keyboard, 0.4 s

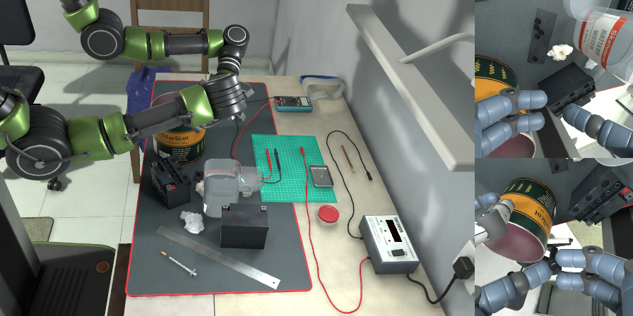R -59 618 815, -41 83 38, -35 24 -91, 3, tips 0 -10 129, 12 10 130, -12 8 130. L -20 692 885, -25 88 -41, 5 -41 -91, 14, tips 0 16 129, 12 -15 131, -12 -15 131. Base. Camera 862, 5 67 74, 100 -7 0

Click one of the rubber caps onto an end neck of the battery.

R> a13 f44 s26 k15 e4 l5 x2 L> a5 f31 s9 i8 e10 l9
